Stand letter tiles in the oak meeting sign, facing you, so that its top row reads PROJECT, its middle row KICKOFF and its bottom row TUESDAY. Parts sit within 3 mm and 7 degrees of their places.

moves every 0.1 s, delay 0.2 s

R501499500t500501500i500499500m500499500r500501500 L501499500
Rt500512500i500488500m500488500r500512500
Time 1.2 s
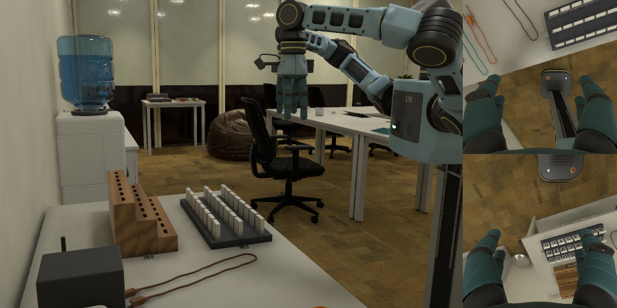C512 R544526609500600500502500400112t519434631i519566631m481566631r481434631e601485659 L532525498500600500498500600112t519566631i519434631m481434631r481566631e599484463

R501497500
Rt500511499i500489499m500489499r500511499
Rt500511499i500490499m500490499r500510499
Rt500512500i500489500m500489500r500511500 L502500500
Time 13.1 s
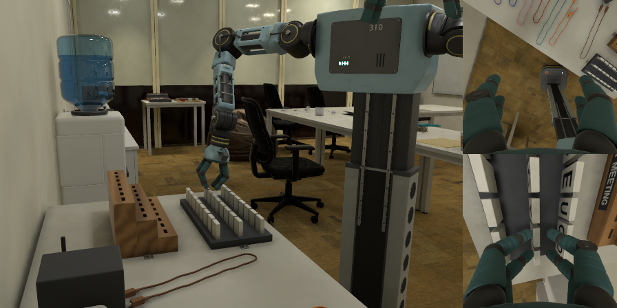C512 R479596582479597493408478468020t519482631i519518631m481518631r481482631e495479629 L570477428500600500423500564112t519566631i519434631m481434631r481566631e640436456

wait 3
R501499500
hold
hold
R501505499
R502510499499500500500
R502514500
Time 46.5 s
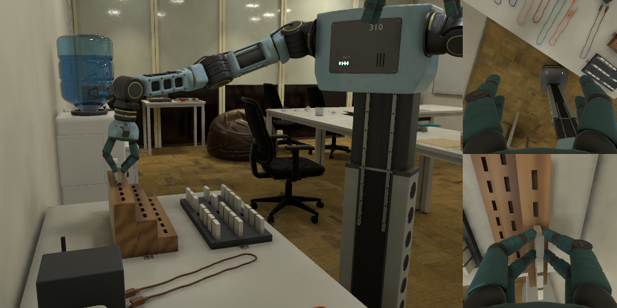C512 R418569530484599496407484468006t519488630i519511630m481511630r481488631e485502581 L570477428500600500423500564112t519566631i519434631m481434631r481566631e640436456

hold
hold
hold
hold
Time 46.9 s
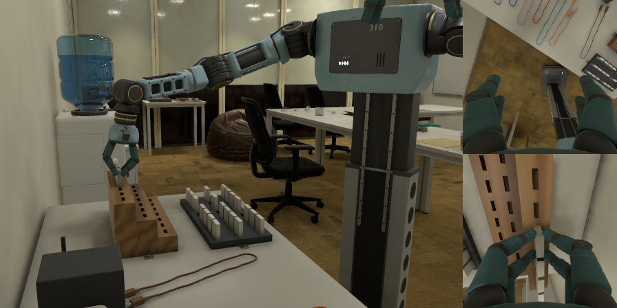C512 R418570530484599496407484468006t519488630i519511630m481511630r481488631e485503580 L570477428500600500423500564112t519566631i519434631m481434631r481566631e640436456

R501499501
Rt500506498i500490496m500489496r500512495
R502499501t500499500i500500501m500499500r500501500
Rt500498500i500502500m500502500r500498500
R503498501t500497500i500503500m500503500r500497500
R503493501
R503484501
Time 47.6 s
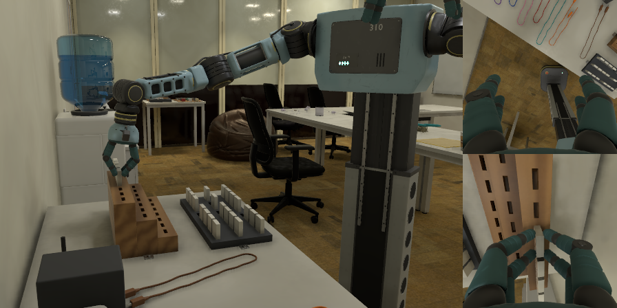C512 R418570530484599496407484468012t519485630i519513631m481513631r481486631e485503581 L570477428500600500423500564112t519566631i519434631m481434631r481566631e640436456

R506476500i500502500m500503500r500498500
R511473500t500499501i500503500m500503500r500497500
R521477499t500498501
R532485497m500502500
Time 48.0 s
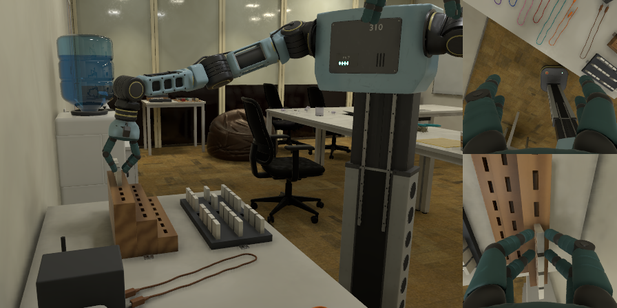C512 R418566530484599495407483468015t519484630i519515631m481516631r481484631e484501584 L570477428500600500423500564112t519566631i519434631m481434631r481566631e640436456

R544496496500500501500i500501500
R552507494e504502529
R559517494499500501500
R564526493
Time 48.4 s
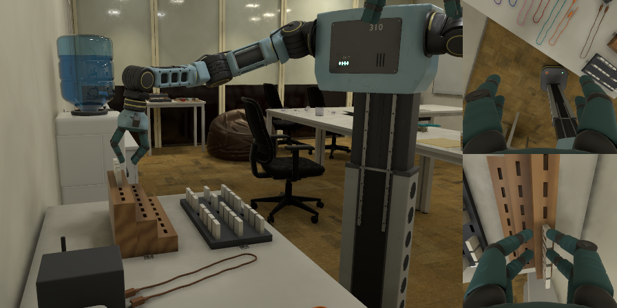C512 R428561529483598495407482469018t519483631i519517631m481518631r481482631e485502594 L570477428500600500423500564112t519566631i519434631m481434631r481566631e640436456

R567532493499500501500
R568536493
R567539493499499501500
R566540493
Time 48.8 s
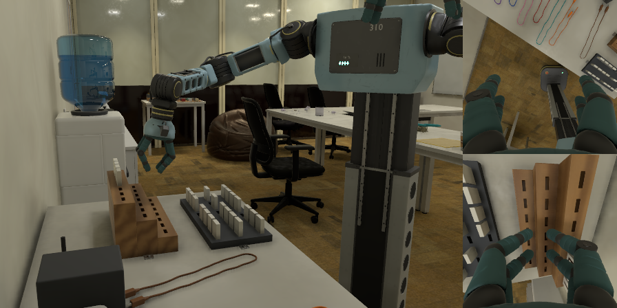C512 R450571526481598495407480469019t519483631i519517631m481518631r481482631e487504600 L570477428500600500423500564112t519566631i519434631m481434631r481566631e640436456

R563541493498499501500
R560540493
R553537495499500501500
R545533495
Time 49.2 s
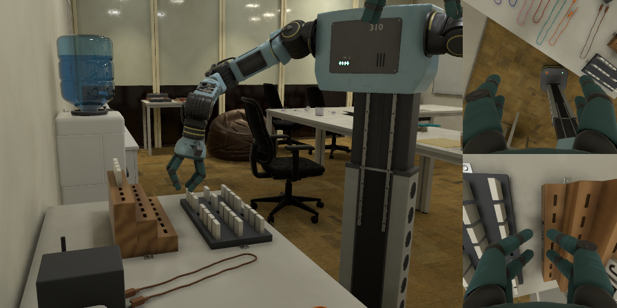C512 R470584524479598494408478468019t519483631i519517631m481518631r481482631e490510601 L570477428500600500423500564112t519566631i519434631m481434631r481566631e640436456

R533528497
R520521498
R510513500
R503506501
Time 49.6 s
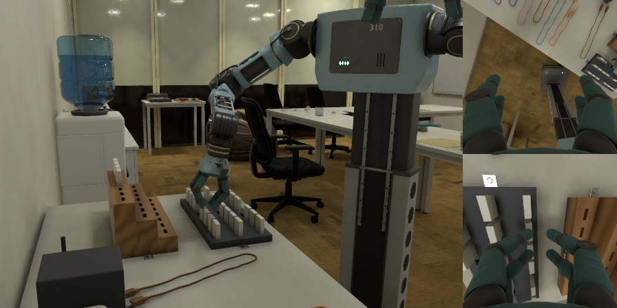C512 R482593522479597493408478468019t519483631i519517631m481518631r481482631e494517599 L570477428500600500423500564112t519566631i519434631m481434631r481566631e640436456

R501502501
hold
hold
hold
